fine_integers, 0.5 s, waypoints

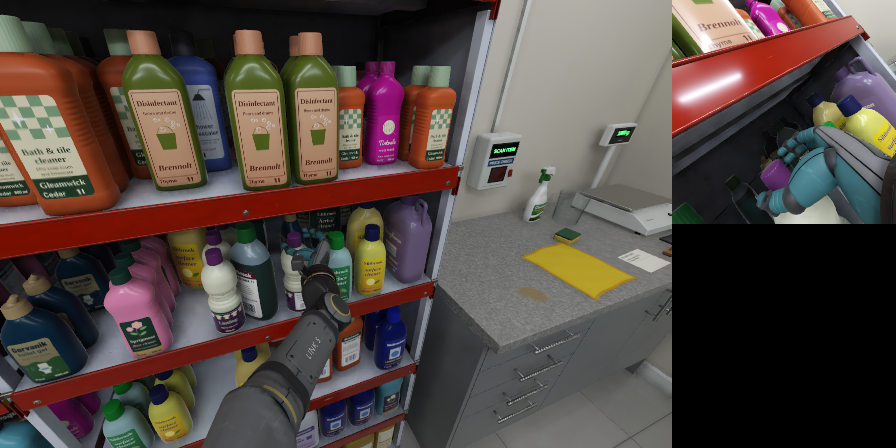R 513 -87 1248, 96 29 -2, 29 -95 9, 47, tips 13 9 104, 20 69 105, 6 69 105. Base. Head -31 29. Camera 17 112 1584, 75 -45 -49, -52 -86 0
51258,-8706,124789,-21026,-4134,-20944,4749,1294,869,10443,2004,6889,10493,568,6868,10468,0,0,0,-5434,5132

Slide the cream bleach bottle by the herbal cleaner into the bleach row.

51215,-8414,124787,-23451,139,-22885,4845,1300,862,10456,2002,6929,10492,562,6877,10462,-33,-3,0,-5410,5127
